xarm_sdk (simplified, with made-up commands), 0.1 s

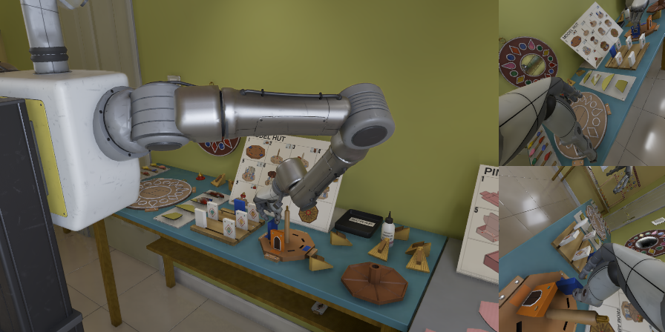R 560 -213 88, 35 -3 -94, 13 99 1, 11, tips 15 31 134, 17 70 136, 7 46 78, -11 43 71. L 498 402 222, 0 0 -100, -82 57 0, 104, tips 9 10 133, 25 -112 135, 6 -113 135, -11 -113 131. Base. Camera -396 -704 650, 81 48 -33, 50 -86 -3
right.set_servo_cartesian([560.3, -212.9, 87.9, 179.1, 20.3, 172.3])
right.set_gripper_position(90)
right.move_thumb(15.4, 31.2, 134.2)
right.move_index(16.7, 70.5, 135.6)
right.move_middle(6.8, 46.4, 77.6)
right.move_ring(-10.9, 43.4, 71.0)
left.set_servo_cartesian([497.9, 402.4, 222.3, 179.8, -0.1, -125.1])
left.set_gripper_position(850)
left.move_thumb(8.8, 10.0, 133.1)
left.move_index(24.9, -112.4, 134.9)
left.move_middle(6.5, -112.6, 135.3)
left.move_ring(-11.4, -113.2, 131.3)
base.move(0.0, 0.0, 0.0)

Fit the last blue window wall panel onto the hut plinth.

right.set_servo_cartesian([561.7, -210.5, 122.1, 179.1, 20.2, 171.3])
right.set_gripper_position(89)
right.move_thumb(15.5, 31.3, 134.2)
right.move_index(16.2, 70.5, 134.8)
right.move_middle(6.9, 46.4, 79.0)
right.move_ring(-10.9, 44.1, 70.5)
left.set_servo_cartesian([497.7, 402.7, 222.2, 179.9, -0.1, -125.1])
left.move_thumb(8.8, 9.9, 133.1)
